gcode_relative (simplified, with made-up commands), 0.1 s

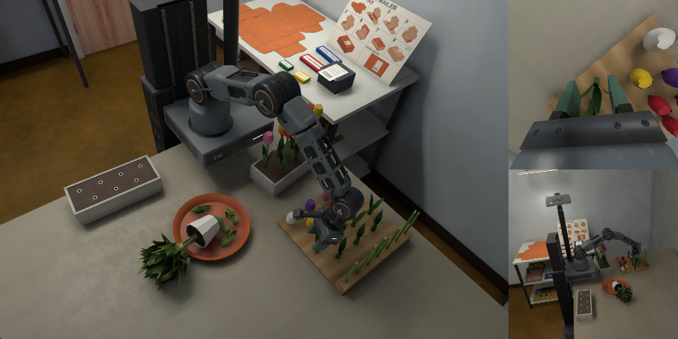R 602 31 97, -13 -22 -97, -87 49 0, 46. Base. Camera 895 -476 1058, -49 41 -77, 59 81 5

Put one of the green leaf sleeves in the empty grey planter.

G91 G1 X-0.9 Y-1.1 Z8.0 A0.0 B0.0 C0.0 S44.0
